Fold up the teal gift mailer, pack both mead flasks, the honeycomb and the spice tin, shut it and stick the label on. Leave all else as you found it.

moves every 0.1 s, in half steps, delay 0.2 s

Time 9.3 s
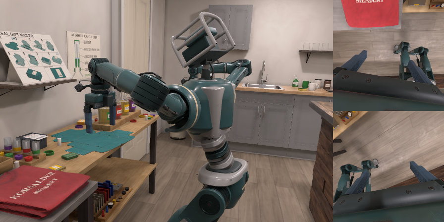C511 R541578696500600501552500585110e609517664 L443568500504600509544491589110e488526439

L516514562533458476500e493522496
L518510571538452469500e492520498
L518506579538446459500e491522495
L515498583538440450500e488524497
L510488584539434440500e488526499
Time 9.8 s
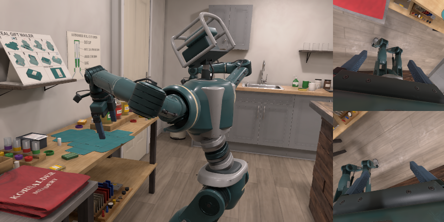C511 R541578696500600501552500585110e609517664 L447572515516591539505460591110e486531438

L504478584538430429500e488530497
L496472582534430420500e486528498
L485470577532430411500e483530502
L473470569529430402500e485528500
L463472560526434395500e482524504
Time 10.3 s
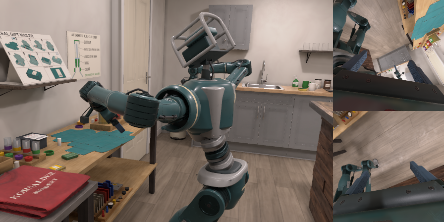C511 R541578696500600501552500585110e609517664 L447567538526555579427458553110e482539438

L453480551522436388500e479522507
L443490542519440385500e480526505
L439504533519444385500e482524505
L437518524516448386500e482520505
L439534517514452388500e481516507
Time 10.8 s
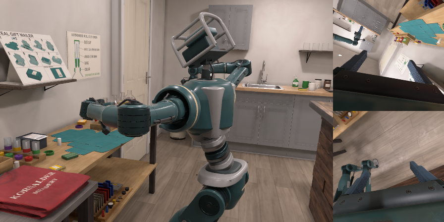C511 R541578696500600501552500585110e609517664 L435562552507516598411545499110e476546439

L443544511512456394500e479514509
L451554505510460401500e481512507
L458558501508462409500e484510506
L467560499506466417500e486510506
L476558498505470429500e486508505
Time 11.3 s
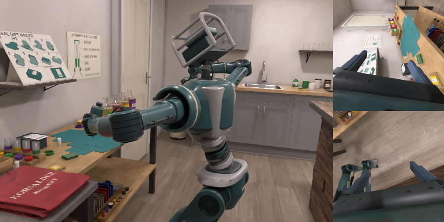C511 R541578696500600501552500585110e609517664 L419575555475513596503599488110e472549441

L483556495502474438500e488506505
L489548495501478451500
L493538494500482463500
L497524497501488475500
L501514498500494485500
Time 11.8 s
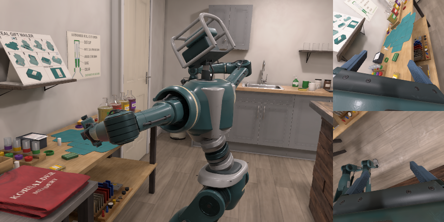C511 R541578696500600501552500585110e609517664 L415588554464525590552585497110e469551443

L500506500
L500502500
hold
hold
L500500500500498500500
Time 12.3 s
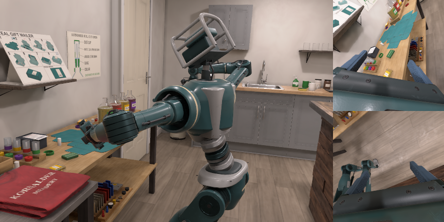C511 R541578696500600501552500585110e609517664 L415591554463528588560580499110e468551443

L496502499502496494500
L489506501502490484500
L482516504505482468500
L476522504507472452500
L472532503509464438500
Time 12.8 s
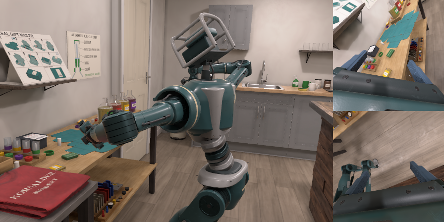C511 R541578696500600501552500585110e609517664 L413592554461531587567574504110e467551444

L473540501509456428500
L479546502511452422500
L489550503512448418500
Re500500500 L498550501510446418500e471516521
L506548500506448423500e476518520
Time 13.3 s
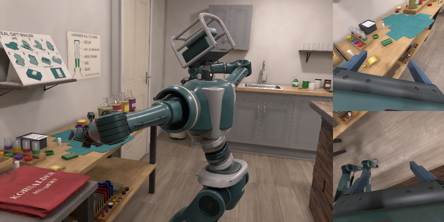C511 R541578696500600501552500585110e609517664 L407602554456550575589520540110e459553449

L516546500505452429500e477518523
L518536503504456441500e481516518
L518530501502466455500e485514517
L515518500500478469500e491510510
L508510500500488484500
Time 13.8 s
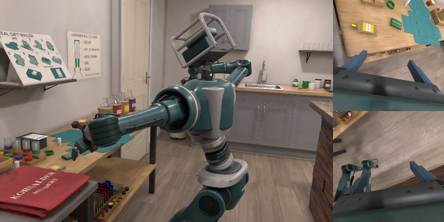C511 R541578696500600501552500585110e609517664 L410614555465572560557466575110e454558454

hold
hold
hold
L498502499499496496500
L496510499498484485500
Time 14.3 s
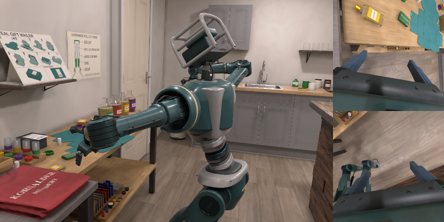C511 R541578696500600501552500585110e609517664 L411616555468575558547460579110e453558455

L492522498496468470500
L493530496493454457500
L497532495490446452500e474526534
L504528495490448454500e478530534
L509522496490458462500e485528525
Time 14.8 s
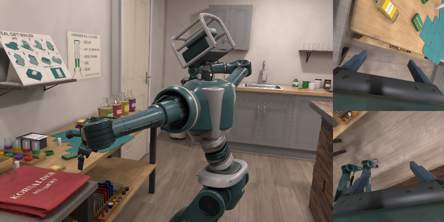C511 R541578696500600501552500585110e609517664 L410621554476586545507456589110e449562461

L507512498494472476500e489514518
hold
L500500500
hold
hold
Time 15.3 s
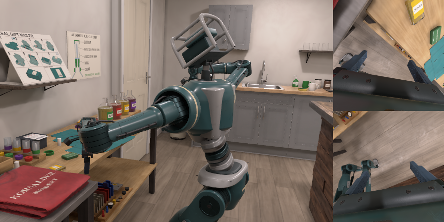C511 R541578696500600501552500585110e609517664 L411624554485592537479461589110e446566464

L500500500498500499500
L498504499495492495500
L499512498492478483500
L501516496487464472500
L503514497485460471500
L502508499489472480500e485500525
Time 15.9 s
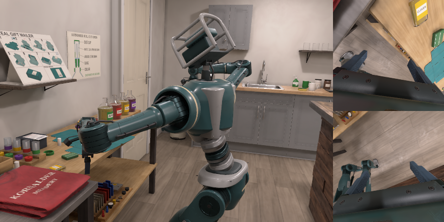C511 R541578696500600501552500585110e609517664 L411626553489594531466467588110e444567468

hold
L500500500499498498500
hold
hold
R478520484500480500460 L501500498496494499466
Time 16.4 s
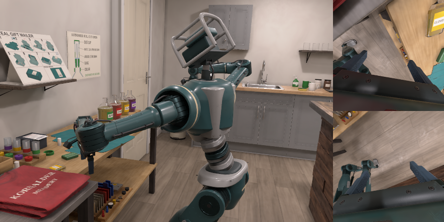C511 R541578696500600501552500585110e609517664 L412628553496597523448478582110e442567472

R453542467500462500460 L499502498492488498500
R445552460500454500460 L498504499492488498500
R446548461500454500460e468552541 L501502498492490498500
R446546461500456500460e466560542 L501500498494492498500
R446548462499456502460e456532534 L501502498494492498500
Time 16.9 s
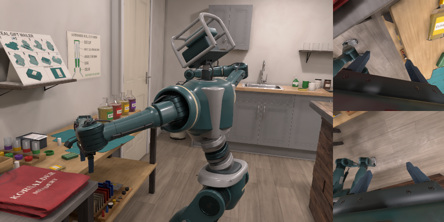C511 R531587689500600501527499596083e603526672 L412628553496598519442483579086e441568474

R446550462499454502460 L501504498494492498500
R446548461500454500460 L499502498494492498500
R439554457500450500460 L499502498492492498500
R425566448499438502460 L499502498490490497500
R413578439498426501466 L498502499490486497500
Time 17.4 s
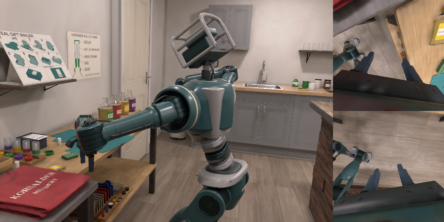C511 R517600679501600501485499599038e586523679 L412628552497599513435488575076e440568476

R406582433498422501500 L499502498490486497500
R410580436499424502500 L501504498490486497500
R423568446499436502500 L501504498490486497500
R443550460499452502500 L499502498490488497500
R468524479499476502500
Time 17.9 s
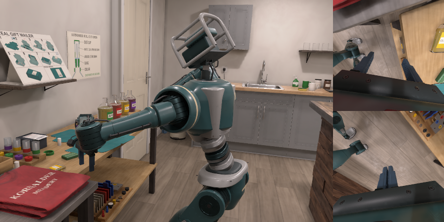C511 R494621662501600500427501568000e549523679 L411629552498600503426497567076e438569480

L501500498
L502500499500498500500
R499500502
hold
hold
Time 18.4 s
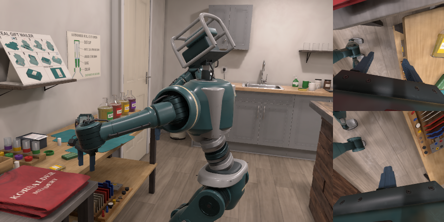C511 R488626658500600500417500556000e543524678 L412629551499600500423500564076e437569481

hold
B503498501
B510493502
B519487503
B527481505
B535476506
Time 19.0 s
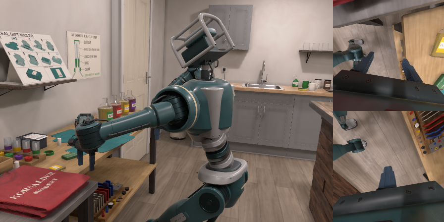C511 R486625662500600500417500556000e541524683 L410629555499600500423499563076e436569485

B541471508
B546468509
B549466509
B551465509
B551465509
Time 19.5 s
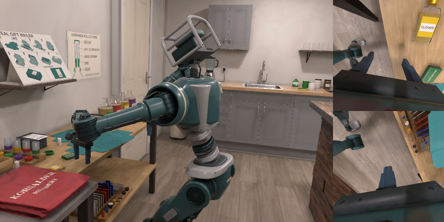C511 R471626685500600500415500553000e526524707 L398629576499600500421500561076e426569507

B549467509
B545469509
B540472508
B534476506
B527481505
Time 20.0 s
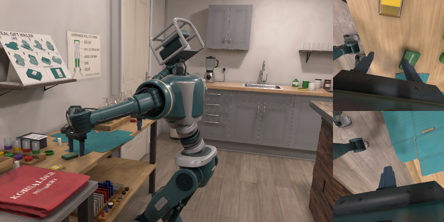C511 R453626711500600500414500551000e507524734 L384629599499600500419500558076e415569531

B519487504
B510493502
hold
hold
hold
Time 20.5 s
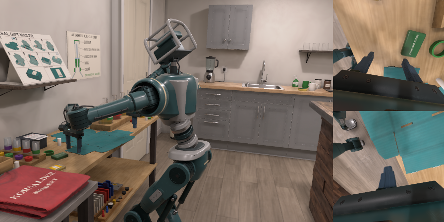C511 R447626719500600500413500550000e501524744 L380629607499600500418500558076e411569539

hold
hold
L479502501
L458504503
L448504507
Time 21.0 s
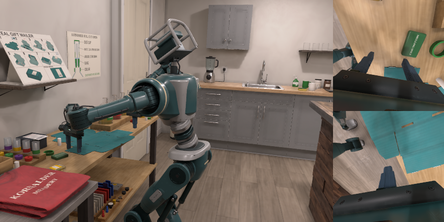C511 R447626719500600500413500550000e501524744 L378630607499600500418500558076e411569540

L449502505
L449502505
L451506503500502500500
L462522504
L474536503500500500500
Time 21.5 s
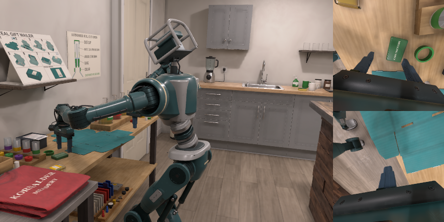C511 R447626719500600500413500550000e501524744 L364631608500600500419500558076e408570547

L489544501
L498542499
L501526498
L500510500
hold
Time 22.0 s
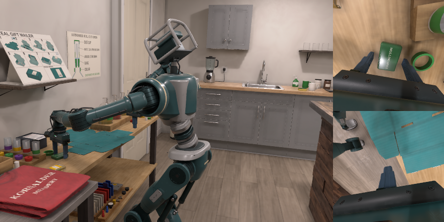C511 R447626719500600500413500550000e501524744 L361640608500600500419500558076e408574551

L500500500500500500466
hold
hold
hold
hold
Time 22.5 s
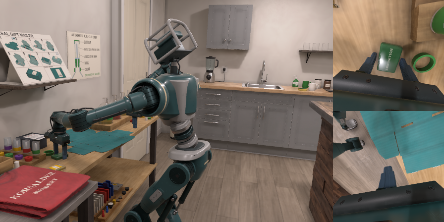C511 R447626719500600500413500550000e501524744 L361640608500600500419500558053e407574551

hold
L500496500
L500480500
L499462502500500500490
L500452500
L501452498e496476493
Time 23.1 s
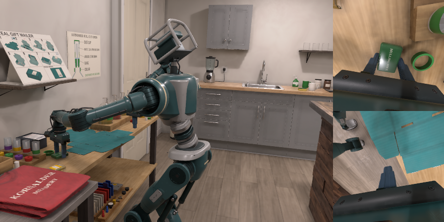C511 R447626719500600500413500550000e501524744 L361636608500600500419500558049e407573550

L500468500e498480493
hold
hold
hold
hold
hold
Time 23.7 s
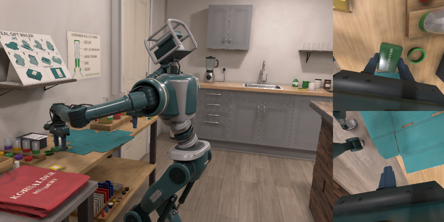C511 R447626719500600500413500550000e501524744 L361630608500600500419500558049e407569549

L514502487500536500500
L528504474500574500500
L534504466500590500500
L534504468501590498500
L534506468501590498500
L534506468500590500500
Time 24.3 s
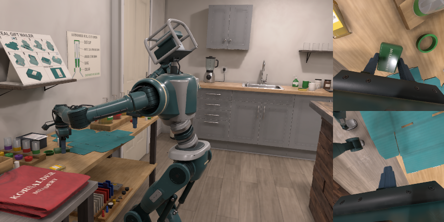C511 R447626719500600500413500550000e501524744 L368630602500600500466500594049e410569541

L531506469500590500500e516484465
L528510472500584500500
L519524482500556500500
L513538489500526500500
L505538495
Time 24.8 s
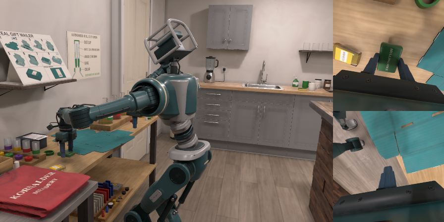C511 R447626719500600500413500550000e501524744 L376635595500600500540500592049e414567532

L501530498500500500517
L499516502500500500500
hold
hold
hold
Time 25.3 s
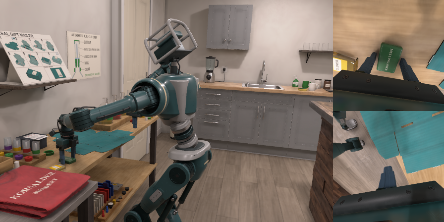C511 R447626719500600500413500550000e501524744 L376640594500600500541500591066e415569533

hold
L500494500
L500470500
L501444502500504500460
L515442523500526500460
L531456546500552500460
L542474565498574499460
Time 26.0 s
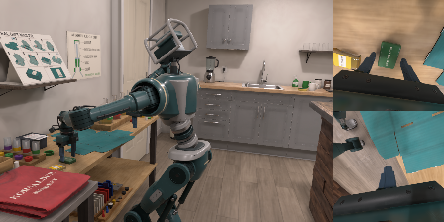C511 R447626719500600500413500550000e501524744 L376632595500600500544500590059e414566532

L548484573498584499460e473498545
L551490578500588500463
L553490579500590500500
L553490579500590500500
L549490578500586500500
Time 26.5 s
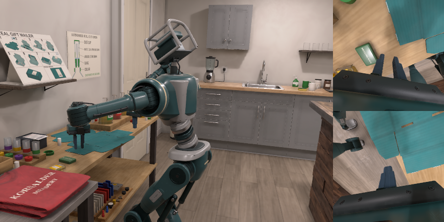C511 R447626719500600500413500550000e501524744 L388627613500600500593500538014e408567544

L546492568500578500500
L539494556501564498500
L523496531501538498500
L506498510
hold
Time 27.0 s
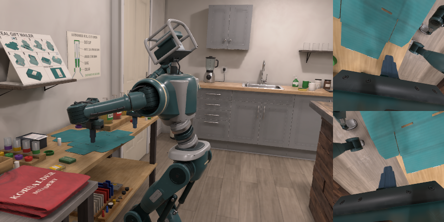C511 R447626719500600500413500550000e501524744 L400624631500600500595500469000e404568557

hold
L500500500
R501500502
R504498509502502501500
R509494521504504501500
R512492532503504503500
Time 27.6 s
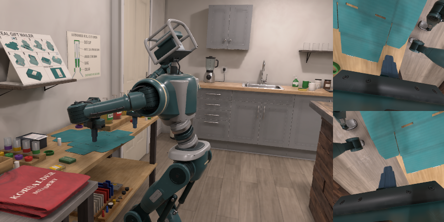C511 R448626720500600500413500550000e502524744 L400624632500600500594500467000e404568557

R518490540505506504500e531488506
R522490548507508504500e536484506
R527488553507510506500e544482506
R534488557507510506500
R540488559507512506500
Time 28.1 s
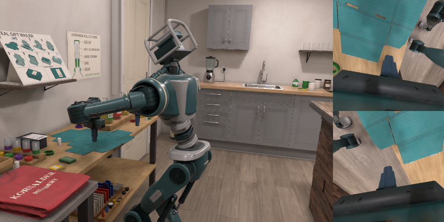C511 R452623730497600505416495555000e511521746 L400624632500600500594500467000e404568557

R546490558507512506500e568496508
R549492555506514508500e571496505
R549494547504514509500e576504504
R551498541502514509500e578514505
R551504535500514508500e576522502
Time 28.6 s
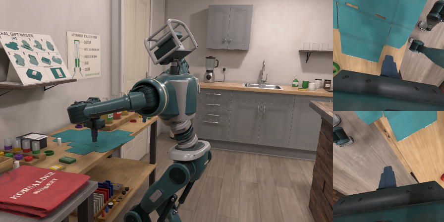C511 R464620745491599511424486563000e530521748 L400624632500600500594500467000e404568557

R546508529498516508500e575528500
R542512522496516507500e569538498
R537514516495516505500e563546498
R530516512493516504500e554552498
R523520508493516502500e546556498
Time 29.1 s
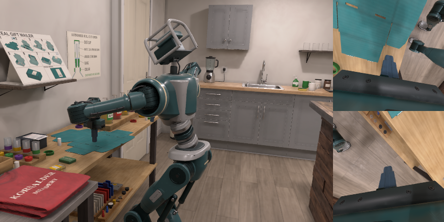C511 R477622754485598511435482574000e550530748 L401624632500600500594500467000e404568557

R516522502491516502500e538562498
R507524496487512501500e525570499
R495526486485508500500e512572501
R485528477486504498500
R477526471488502499500e491570504
